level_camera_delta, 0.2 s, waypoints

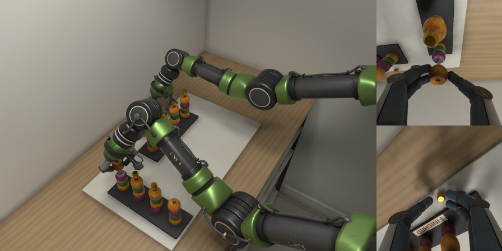R -102 861 934, 0 100 -1, 91 0 41, 24, tips 0 -21 146, 12 20 146, -12 20 147. L -213 747 577, -24 94 24, -71 0 -70, 29, tips 0 23 145, 12 -23 146, -12 -23 146. Base. Camera 900, 0 71 70, 100 0 0

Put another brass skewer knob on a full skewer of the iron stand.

R499510500500500500491t500505500i500496500m500494500 L500528500500500500486t500496500i500503499m500503499 B500500500
